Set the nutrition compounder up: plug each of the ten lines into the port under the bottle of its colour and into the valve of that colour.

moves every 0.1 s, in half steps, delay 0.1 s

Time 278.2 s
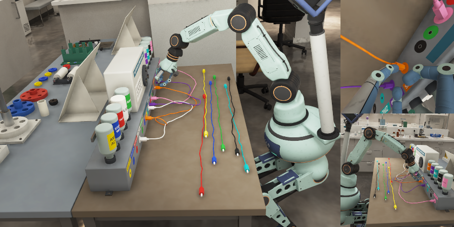C528 R473673669454589504412454507012t500495649i517509608m484509609e570586623

R482494501t500508496
R484498501500500503500
R484500501t500511495
R482500501t500513494
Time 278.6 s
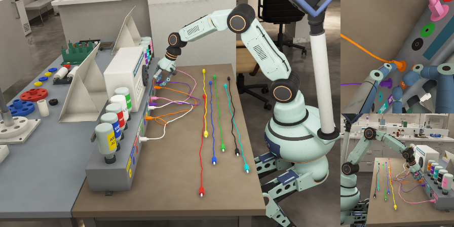C528 R471671669454589504411454508016t500489651i517509608m484509609e569586624

R482502501t500515493
R482502501t500519491
R480502500t500521490
R477502500t500523489
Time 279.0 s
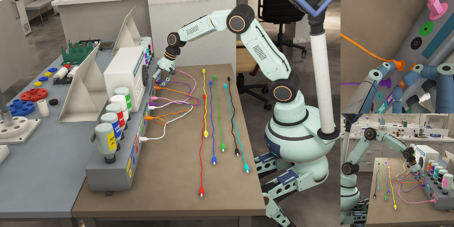C528 R470671669455589504411455508019t500485653i517509608m484509609e568587624

Rt500525488
R480502500t500527486
R480500500t500529485
Rt500531483
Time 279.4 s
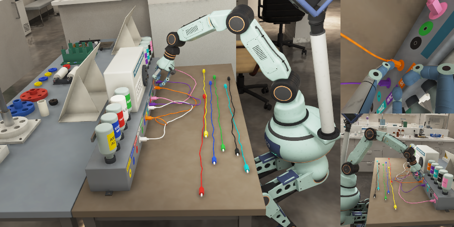C528 R470671669456590504411455508019t500484653i517509608m484509609e568587624

R477502500t500532482
Rt500530482
R477504500t500531481
R480506500t500532480
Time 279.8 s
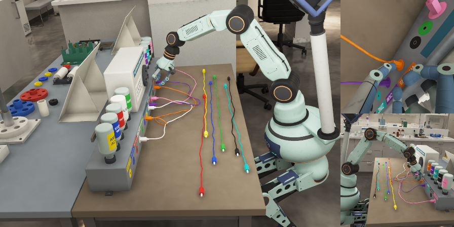C528 R470670669456590504411455508016t500489652i517509608m484509609e567587624

R501512498t500533478
R522514497t500533478
R521496496t500530477
R512482497t500507495
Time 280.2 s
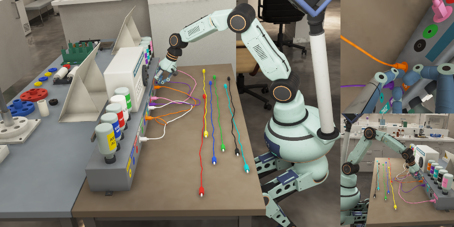C528 R473672669454589504412454507020t500517635i517509608m484509609e569586623

R506486499t500489510
Rt500480516
Rt500486510
Rt500490506
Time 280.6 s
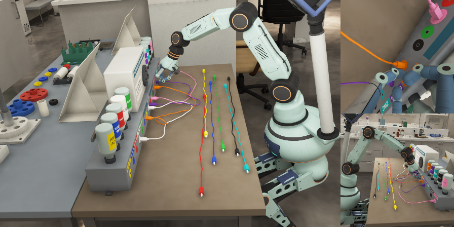C528 R474670668453588504412453507016t500510641i517509608m484509609e572584622

Rt500503497i491495503m509495503
Rt500494500
Rt500482504i491495503m509495503
Rt500483504i490495502m510494502
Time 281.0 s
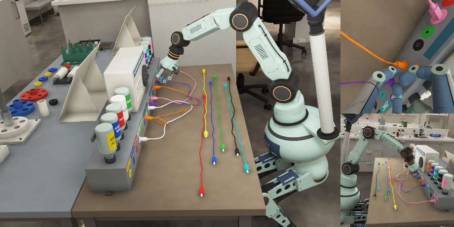C528 R474670668453588504412453507000t500501644i510506612m491505612e572584622

Rt500483502i490494502m509495502
Rt500490500i490495501m508496503
Rt500495499i489496501m507499504
Rt500501497i488496501m506500505
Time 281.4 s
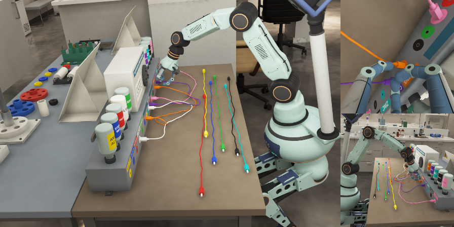C528 R474670668453588504412453507006t500481648i507501620m492500621e572584622

Rt500503497i488497501m505501505
Rt500504496i488496500m504502506
Rt500505496i489496500m503503506
Ri489495499m502504506
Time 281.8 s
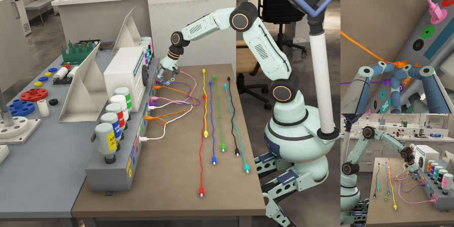C528 R474670668453588504412453507002t500485643i503500630m491500631e572584622

Ri488495496m501504506
R502496501m500504506
R506484499502500501500t500501499m498502506
R511470499502500504500m496502506
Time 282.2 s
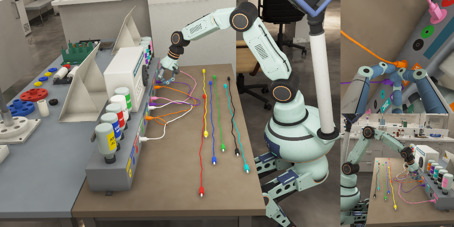C528 R474669669453588504412453507007t500487641i492495628m489506640e572584622

R524462498502500504500m495503506
R535466497502498501500
R540484498500500497500
R537502498498502496500
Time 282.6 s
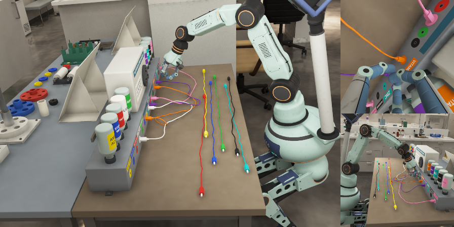C528 R480662668451587505413451506013t500487641i490494627m484509647e578581619

R521510499
R508504499498500499500t500500501
hold
Rt500499501
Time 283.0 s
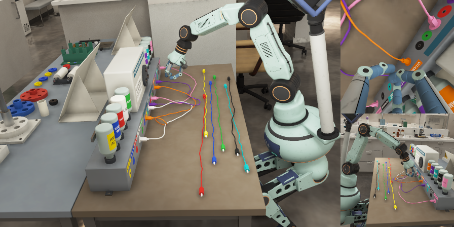C528 R484663668453588504412453507013t500487641i490494627m483509647e580580618

Rt500499501
Rt500499501 B503505493
Rt500499501 B507513482
Rt500499501 B512521471
Rt500498501 B516526463
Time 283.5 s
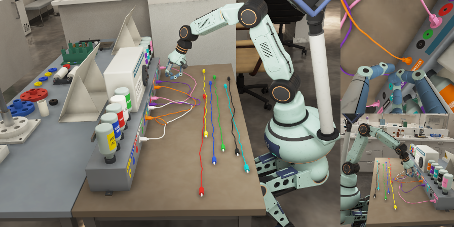C528 R485663668453588505412453510014t500485643i490494627m483509647e580580616

Rt500498502 B517528460
Rt500498502 B516527463
Rt500498502 B513522469
Rt500498501 B508513481
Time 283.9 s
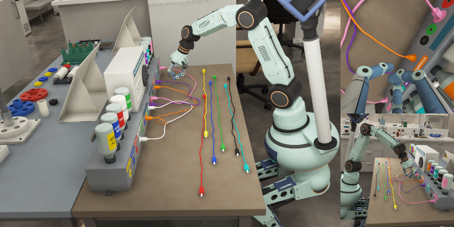C528 R488663669454588510414453519015t500483645i490494627m483509647e576580607

B503505492
hold
hold
hold
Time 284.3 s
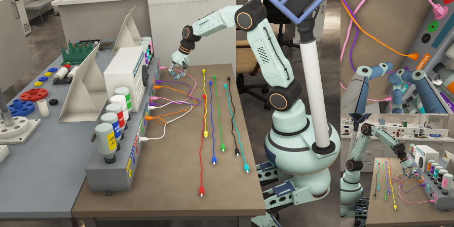C528 R489663670454588512415453522017t500481646i490494627m483509647e575580604

hold
R501500498
R512498491500502500500
R521494483498506499500
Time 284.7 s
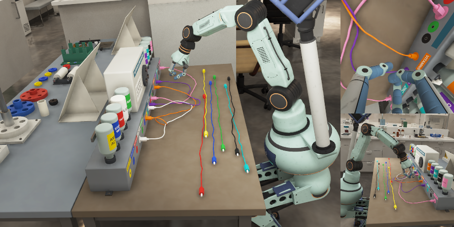C528 R489663670454588512415453522017t500481646i490494627m483509647e575580604

R525496481494516498500
R522500481489528494500
R518502483489532494500
R517500485491534496500
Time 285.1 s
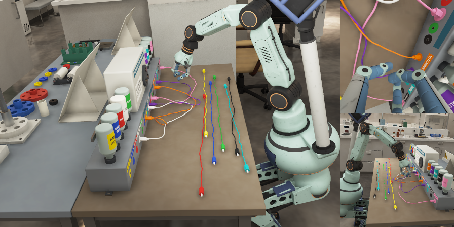C528 R494663666459590514418457538017t500481646i490494627m483509647e579578601

R517500488491536496500
R515502487491536496500
R513502487491536498500
R514502488493536500500
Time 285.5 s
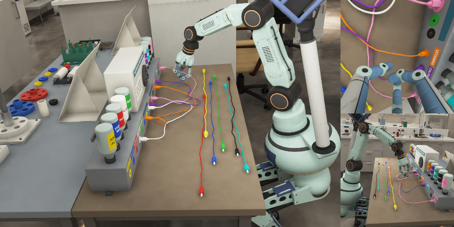C528 R498663663465592518430462560017t500481646i490494627m483509647e581577598

R514502488494536498500
R511500489496536499500
R511500489496538499500
R511502489496536502500
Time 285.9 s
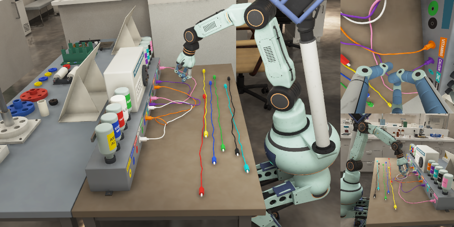C528 R501663661471593523449465578017t500481646i490494627m483509647e583576596

R513504490498536503500
R511502489499536502500
R511500489498536503500
R511502489499538504500
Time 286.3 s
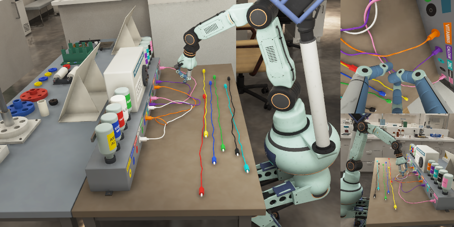C528 R504664658477593529473466590017t500481646i490494627m483509647e585576594

R513502490501536506500
R511502489501536506500
R511502489502536507500
R513502490503536510500
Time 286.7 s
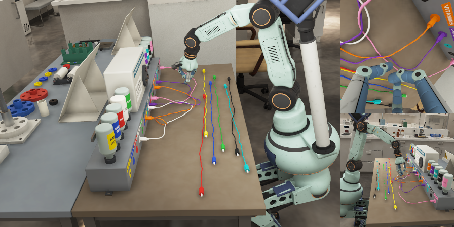C528 R507664656482592535500464593017t500481646i490494627m483509647e586575593

R513502490503536510500
R513502487503536510500
R513502487504534511500
R514502488505534514500
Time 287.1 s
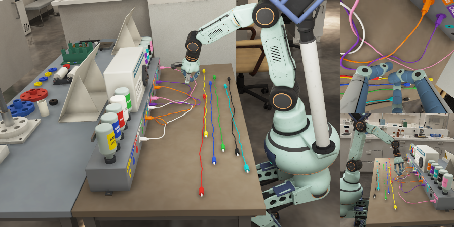C528 R509665654485590542527463589017t500481646i490494627m483509647e589574591

R514502488505534514500
R513502487505534514500
R515504487503534515500
R515504487504532518500
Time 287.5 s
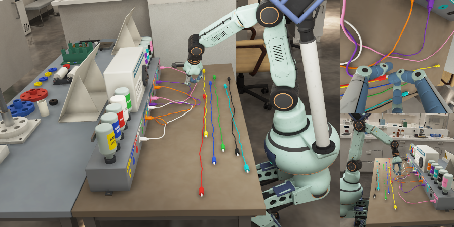C528 R513665652488586549552464577017t500481646i490494627m483509647e592574590

R517504485505530519500
R518506483505532519500
R521506483505530519500
R523510483505528519500
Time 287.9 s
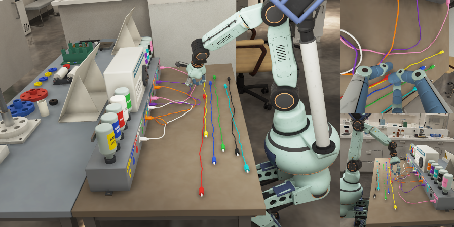C528 R516666649488583555573470561017t500481646i490494627m483509647e595573589

R530518478501520511500
R532526474
R522536481498504496500
R510540490497502490500
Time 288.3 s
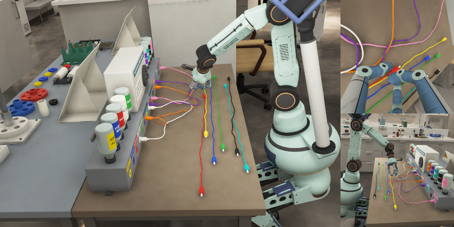C528 R522669645488581558581474552017t500481646i490494627m483509647e600572589

R502526497
R500508500
R502500501498500499500
hold
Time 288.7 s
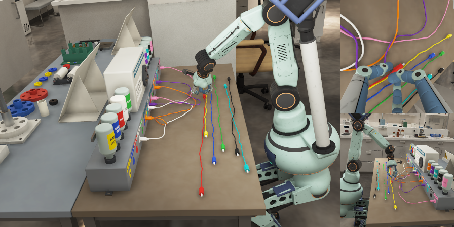C528 R523675643492582557581472552017t500481646i490494627m483509647e596573590

hold
R507506508500506500500
R515510519500512500500
R521516526500516500500
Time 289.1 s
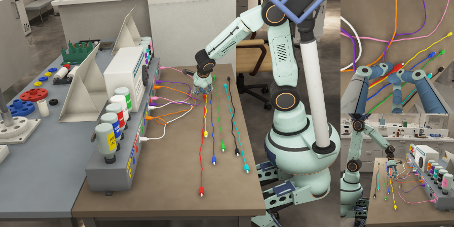C528 R525676645494582557582471549017t500481646i490494627m483509647e595573590

R521520526500518500500
R515524517500516500500
R508528509500512500500
R505524504
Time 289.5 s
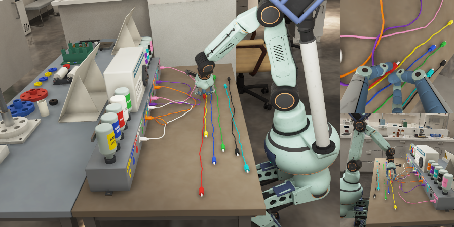C528 R528679649500582557587472540017t500481646i490494627m483509647e591574590

R502516501
R500508500
hold
hold
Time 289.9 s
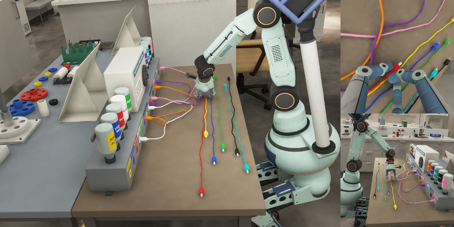C528 R529683649502582557588471538017t500481646i490494627m483509647e588574591

Rt500509500m508495500
Rt500511500m511494498
hold
Rt500510499m513492495
Rt500514497m515488494
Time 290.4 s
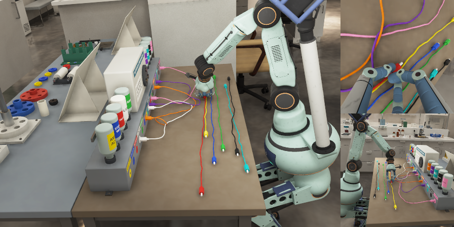C528 R529683649502582557588472538008t500488648i490494627m489509648e588574591

Rt500517494
Rt500517491m512487493
Rt500516489
Rt500513488
